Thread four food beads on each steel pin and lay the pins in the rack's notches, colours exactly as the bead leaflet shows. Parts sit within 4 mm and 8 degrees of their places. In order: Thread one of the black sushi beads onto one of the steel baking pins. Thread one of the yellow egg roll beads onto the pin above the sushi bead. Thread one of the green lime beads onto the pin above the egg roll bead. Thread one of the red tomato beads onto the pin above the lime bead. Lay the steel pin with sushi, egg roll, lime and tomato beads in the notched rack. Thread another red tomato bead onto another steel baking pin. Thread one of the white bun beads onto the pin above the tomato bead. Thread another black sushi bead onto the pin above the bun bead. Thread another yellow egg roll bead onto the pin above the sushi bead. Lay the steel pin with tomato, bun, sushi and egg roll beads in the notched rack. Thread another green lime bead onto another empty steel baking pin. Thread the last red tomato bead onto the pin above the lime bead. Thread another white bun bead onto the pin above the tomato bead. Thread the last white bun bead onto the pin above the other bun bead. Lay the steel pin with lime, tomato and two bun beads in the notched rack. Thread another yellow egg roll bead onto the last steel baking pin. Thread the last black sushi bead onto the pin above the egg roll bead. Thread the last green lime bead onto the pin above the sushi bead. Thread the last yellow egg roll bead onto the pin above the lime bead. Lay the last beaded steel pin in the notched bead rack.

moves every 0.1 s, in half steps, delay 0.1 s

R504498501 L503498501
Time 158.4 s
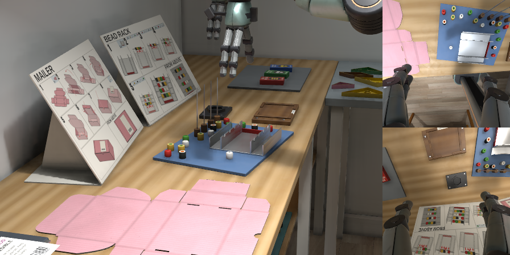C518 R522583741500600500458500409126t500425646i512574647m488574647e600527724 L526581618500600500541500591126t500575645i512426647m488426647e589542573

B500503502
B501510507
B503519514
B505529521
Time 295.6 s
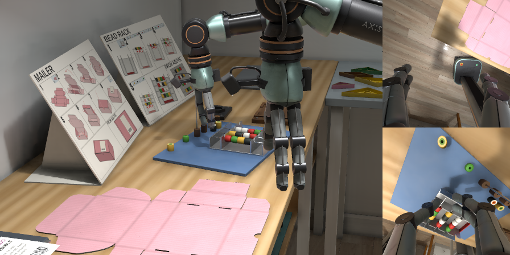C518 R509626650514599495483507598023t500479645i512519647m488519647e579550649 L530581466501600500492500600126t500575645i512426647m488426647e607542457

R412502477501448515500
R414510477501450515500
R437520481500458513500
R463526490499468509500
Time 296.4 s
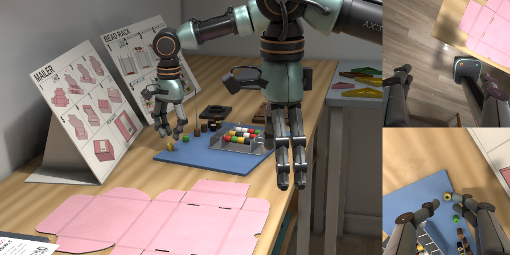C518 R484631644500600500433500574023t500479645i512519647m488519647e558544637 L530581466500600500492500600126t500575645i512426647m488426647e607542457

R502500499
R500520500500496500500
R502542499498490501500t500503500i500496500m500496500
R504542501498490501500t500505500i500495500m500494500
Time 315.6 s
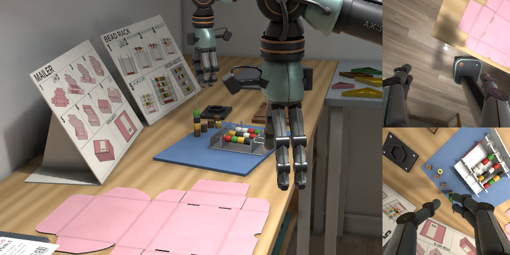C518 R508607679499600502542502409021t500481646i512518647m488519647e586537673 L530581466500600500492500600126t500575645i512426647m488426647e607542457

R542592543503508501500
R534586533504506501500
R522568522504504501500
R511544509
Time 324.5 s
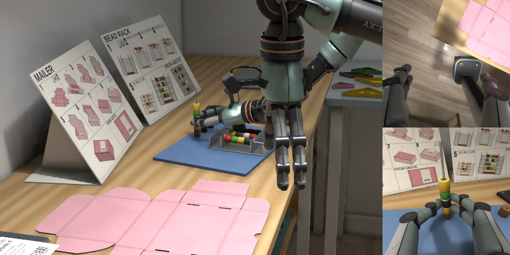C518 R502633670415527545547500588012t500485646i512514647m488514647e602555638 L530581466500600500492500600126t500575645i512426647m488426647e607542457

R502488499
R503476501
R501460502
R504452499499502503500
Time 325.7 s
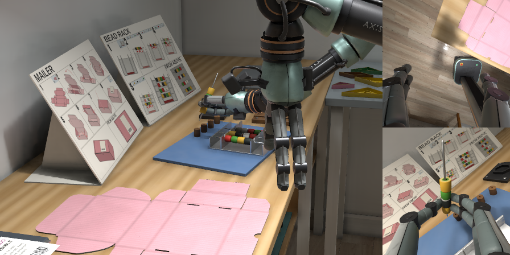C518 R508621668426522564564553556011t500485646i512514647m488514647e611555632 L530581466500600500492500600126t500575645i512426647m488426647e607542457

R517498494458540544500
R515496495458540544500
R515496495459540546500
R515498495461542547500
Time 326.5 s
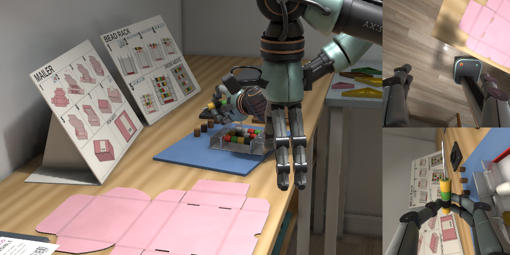C518 R515620666458529586518596477011t500486646i512514647m488514647e604557621 L530581466500600500492500600126t500575645i512426647m488426647e607542457

R516496497460562505500
R514498497460560505500
R513496500459562510500
R513496502462562513500
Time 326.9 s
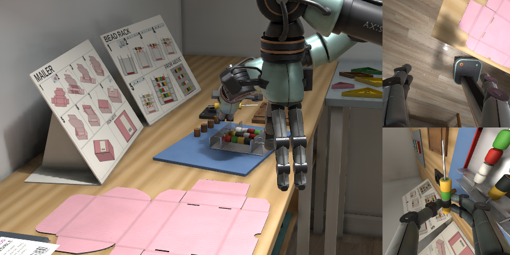C518 R520620665495552585493585448011t500486646i512514647m488514647e595557621 L530581465500600500492500600126t500575645i512426647m488426647e607542457

R514494504463560517500
R514496504465560520500
R512496504467562526500
R515496506470562529500
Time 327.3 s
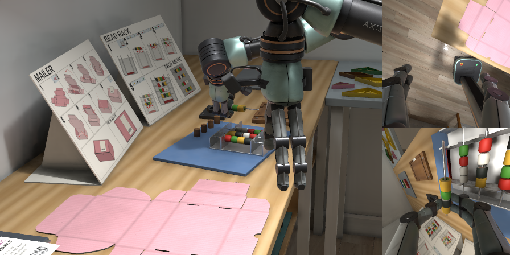C518 R523621664521574564457565438011t500486646i512514647m488514647e588556630 L530581466500600500492500600126t500575645i512426647m488426647e607542457

R515496506473562532500
R516498505478562535500
R516498505483562536500
R518498502487562536500
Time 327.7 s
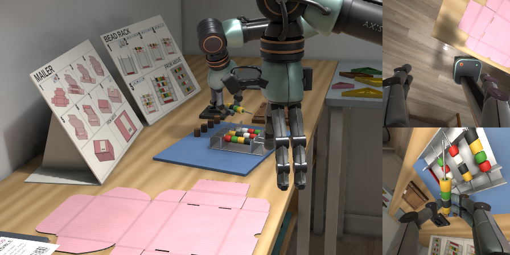C518 R526621664524590537418539457011t500486646i512514647m488514647e590553645 L530581466500600500492500600126t500575645i512426647m488426647e607542457

R517498501491564537500
R519500500494564538500
R519500500500564536500
R521500499503566533500
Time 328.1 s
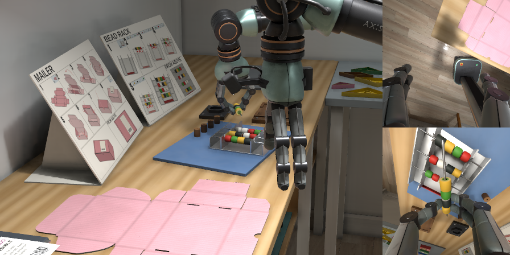C518 R528621664514596523402516492011t500486646i512514647m488514647e600549656 L530581466500600500492500600126t500575645i512426647m488426647e607542457

R520500497506568530500
R520502497508568525500
R520504497508570518500
R522502497509572514500
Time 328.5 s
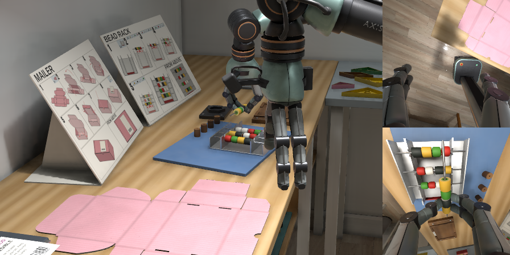C518 R532621663501597523412489547011t500486646i512514647m488514647e609547659 L530581466500600500492500600126t500575645i512426647m488426647e607542457

R522502497507574508500
R523504499503574503500
R522504501499574498500
R522504501494572496500
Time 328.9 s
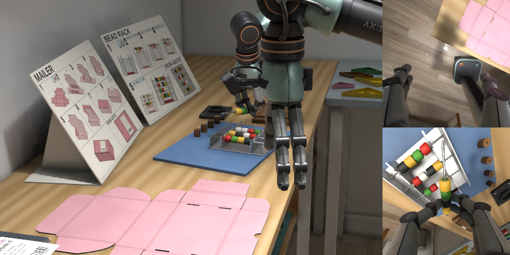C518 R537622663508596526450482585011t500486646i512514647m488514647e609549656 L530581466500600500492500600126t500575645i512426647m488426647e607542457

R520504504490572495500
R520506504487570494500
R521508506485570494500
R521510506484570495500
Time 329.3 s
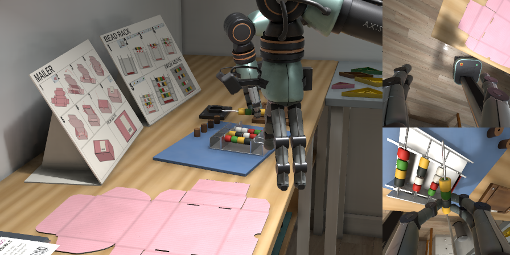C518 R542624663523597511500489599011t500486646i512514647m488514647e605546661 L530581466500600500492500600126t500575645i512426647m488426647e607542457

R517512507486556496500
R513516506491538499500
R507510502496520499500
hold
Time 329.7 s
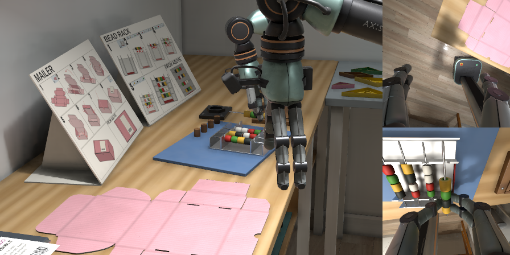C518 R545627663526596491541497591011t500486646i512514647m488514647e604542668 L530581466500600500492500600126t500575645i512426647m488426647e607542457

R500498500
hold
hold
hold
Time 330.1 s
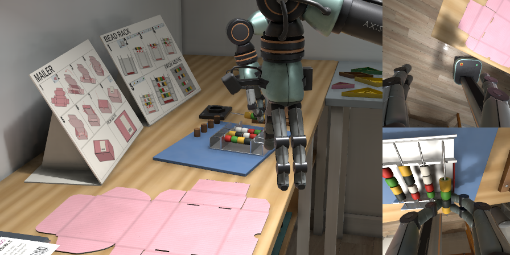C518 R545627663526596490544498590011t500486646i512514647m488514647e604542669 L530581466500600500492500600126t500575645i512426647m488426647e607542457

hold
hold
hold
hold
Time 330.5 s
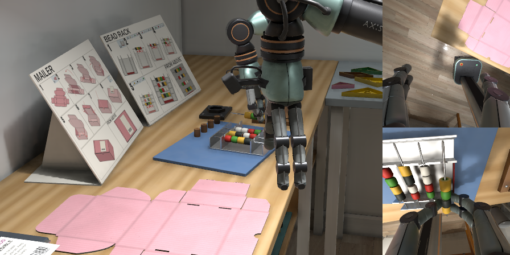C518 R545627664526596490544498590011t500486646i512514647m488514647e604542669 L530581466500600500492500600126t500575645i512426647m488426647e607542457

hold
hold
hold
hold
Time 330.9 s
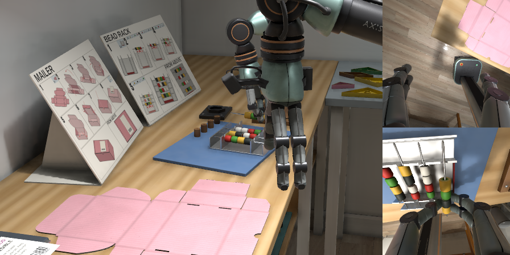C518 R545627663526596490544498590011t500486646i512514647m488514647e604542669 L530581466500600500492500600126t500575645i512426647m488426647e607542457

hold
hold
hold
hold
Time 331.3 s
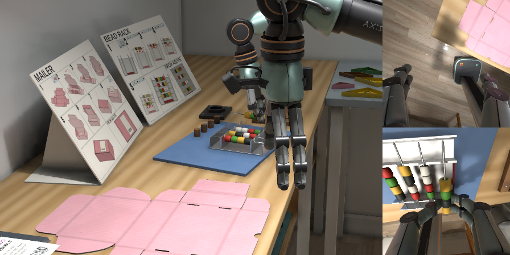C518 R545627663526596490544498590011t500486646i512514647m488514647e604542669 L530581466500600500492500600126t500575645i512426647m488426647e607542457

hold
hold
R500506500494500489500t500508497i500493498m500494498
R498514501488498479500t500506497i500494498m500495498
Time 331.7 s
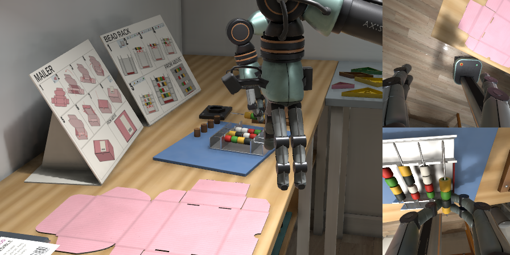C518 R545627663526596490544498590011t500486646i512514647m488514647e604542669 L530581466500600500492500600126t500575645i512426647m488426647e607542457

R496516499485498475500t500505498i500495498m500496498
R496512501488500477500
R496508501492500484500t500504498i500496498m500497499
R497504503497500491500t500504499i500496499
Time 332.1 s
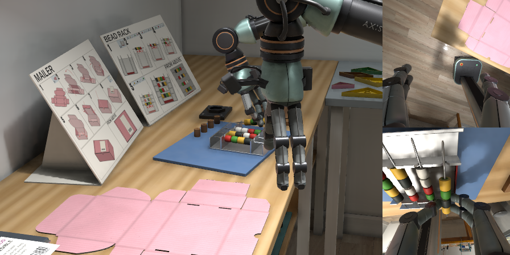C518 R545631663541589481543499590012t500485646i512514647m488514646e592546663 L530581466501600500492500600126t500575645i512426647m488426647e607542457

R497502503499500496500m500498500
R491502505i500497499
R489502506
R489502506
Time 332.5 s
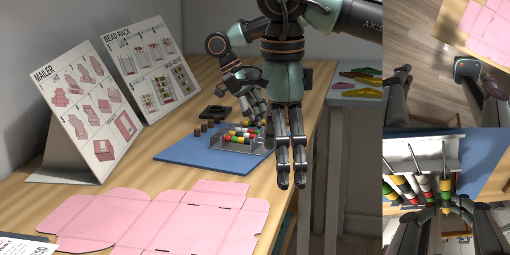C518 R543632664546587479543499590013t500485646i512514647m488515647e586546661 L530581466500600500492500600126t500575645i512426647m488426647e607542457

R493504504504500505500t500503499m500497499
R494506502506500511500
R499504503503498509500
hold
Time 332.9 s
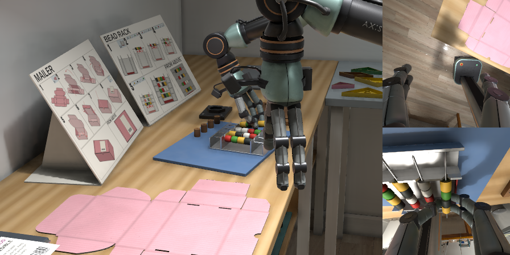C518 R541633665542589481543499590013t500485646i512515647m488515647e586546661 L530581466501600500492500600126t500575645i512426647m488426647e607542457

R500498500501500502500
R500498500
hold
hold
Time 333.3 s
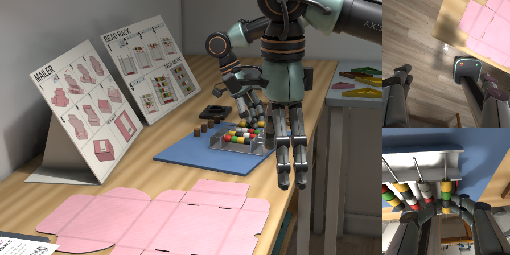C518 R541633665541590482542499591013t500485646i512515647m488514647e587546661 L530581466500600500492500600126t500575645i512426647m488426647e607542457

R504502501505498509500t500505498i500495499
R507506502508496518500t500508497i500493498m500494498
R510506499509496520500t500509496i500491497m500493497
R509506497506500519500t500507497i500494498m500495498
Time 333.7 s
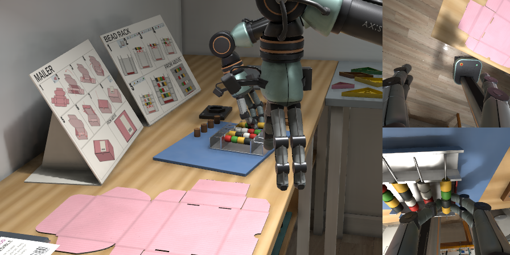C518 R541634665535593486541499591012t500485646i512514647m488514647e592546662 L530581466500600500492500600126t500575645i512426647m488426647e607542457

R506504498504500511500t500502499i500498499m500499499
R502502499502500506500t500499500i500501500m500501500
Rt500497500i500503500m500503500
Rt500496500i500504500m500504500
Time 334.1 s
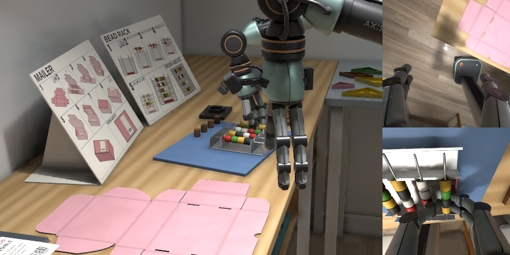C518 R542635665526596489541499591013t500484646i512515647m488515646e598546664 L530581466500600500492500600126t500575645i512426647m488426647e607542457

hold
hold
Rt500497500i500503500
Rt500497501
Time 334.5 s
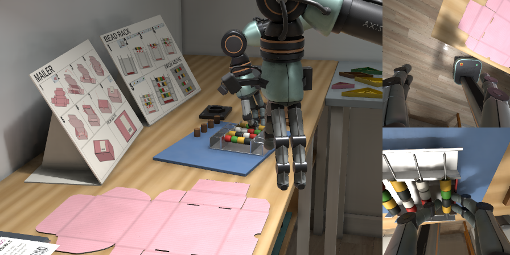C518 R542635665526596489541499591018t500482645i512517647m488518646e598545664 L530581466500600500492500600126t500575645i512426647m488426647e607542457

Rt500496501
R503500497
Ri500503501
Rt500495501
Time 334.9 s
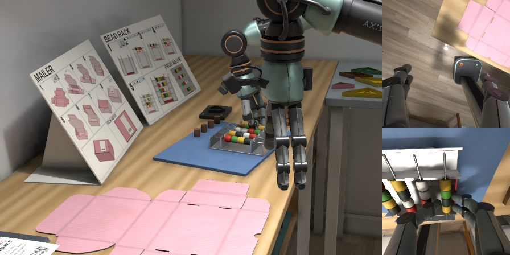C518 R542635665526596489541499591019t500482645i512518647m488519646e599545664 L530581466500600500492500600126t500575645i512426647m488426647e607542457

hold
Rt500495502i500503501
R502484499t500486501i500512500m500508500
R502456499t500484501i500514500
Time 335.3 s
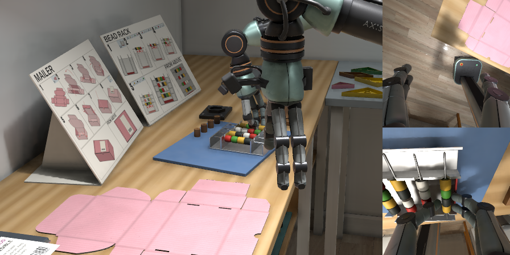C518 R542635665526596489541499591019t500482645i512518647m488519646e599545664 L530581466500600500492500600126t500575645i512426647m488426647e607542457

R499428498t500485500i500507499
R496406495t500496500i500500499
R498412494t500504500i500497500m500501500
R499430498t500506500
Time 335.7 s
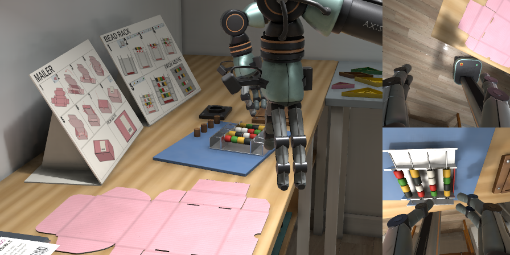C518 R541622665526596490541499591044t500467646i512529646m488526646e602540671 L530581466500600500492500600126t500575645i512426647m488426647e607542457

R502458499
R502480499i500499500
hold
hold
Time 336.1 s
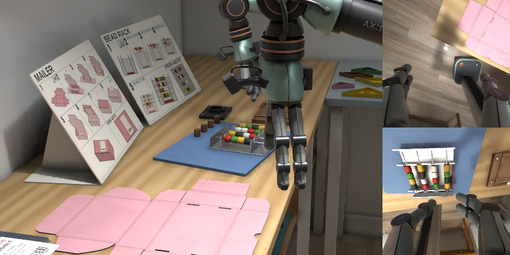C518 R541612664526596490541499591037t500472646i512526647m488526646e603535677 L530581466500600500492500600126t500575645i512426647m488426647e607542457

hold
hold
hold
hold
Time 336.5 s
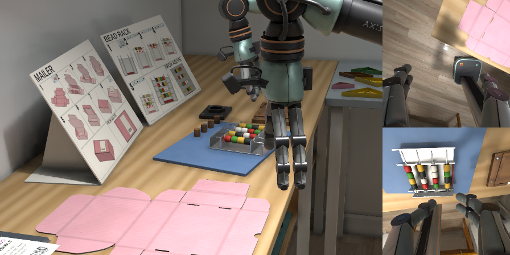C518 R541612664526596489541499591037t500472646i512526647m488526646e603535677 L530581466500600500492500600126t500575645i512426647m488426647e607542457

hold
hold
hold
hold
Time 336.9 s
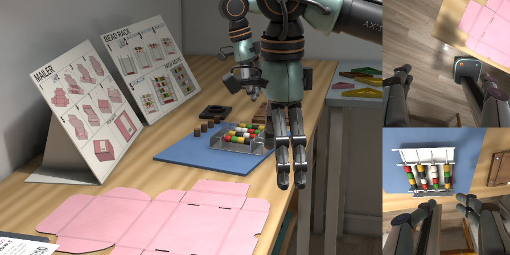C518 R541612664526596489541499591037t500472646i512526647m488526646e603535677 L530581466500600500492500600126t500575645i512426647m488426647e607542457

done
